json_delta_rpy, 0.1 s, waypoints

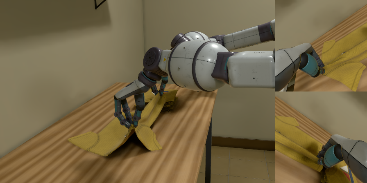R 720 1 927, 0 -1 -100, 100 1 0, 0, tips 21 46 154, 32 62 155, 6 63 154. L 718 418 928, 1 1 -100, -100 -1 -1, 0, tips 21 -43 154, 28 -62 154, 7 -62 154. Base. Camera 355 1431 1325, 30 -92 -26, -95 -30 -4

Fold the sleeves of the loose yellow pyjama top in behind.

{"right": {"position": {"x": -5.5, "y": 0.4, "z": 57.1}, "rotation": {"roll": -0.1, "pitch": 0.1, "yaw": 0.0}, "thumb": {"thumb_x": 4.4, "thumb_y": 32.0, "thumb_z": -13.4}, "index": {"index_x": -4.0, "index_y": -20.3, "index_z": -9.3}, "middle": {"middle_x": 0.2, "middle_y": -6.6, "middle_z": -3.5}}, "left": {"position": {"x": -4.8, "y": 0.3, "z": 57.7}, "rotation": {"roll": -0.2, "pitch": -0.6, "yaw": 0.0}, "thumb": {"thumb_x": 3.6, "thumb_y": -32.1, "thumb_z": -12.9}, "index": {"index_x": 1.2, "index_y": 20.7, "index_z": -8.7}, "middle": {"middle_x": 0.0, "middle_y": 8.5, "middle_z": -5.1}}, "base": {"forward": -0.1, "left": -0.1, "turn_left": 0.0}}
